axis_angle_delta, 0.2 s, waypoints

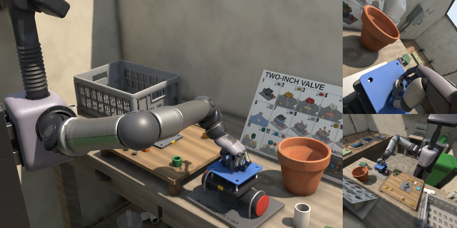R 480 -372 124, 0 0 -100, 41 -91 0, 12, tips 14 22 90, 15 56 91, 5 38 53, -8 36 47. Base. Camera -179 -1133 768, 47 78 -42, 85 -53 -4

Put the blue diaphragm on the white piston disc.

position: 0.1 0.0 -0.4; rotation: -0.82 0.49 -0.30 0.8; gripper: 0.0; thumb: 0.1 0.9 -0.3; index: 0.1 -0.9 -0.4; middle: 0.0 0.0 0.0; ring: 0.0 -0.1 0.1
base: 0.1 0.0 0.0
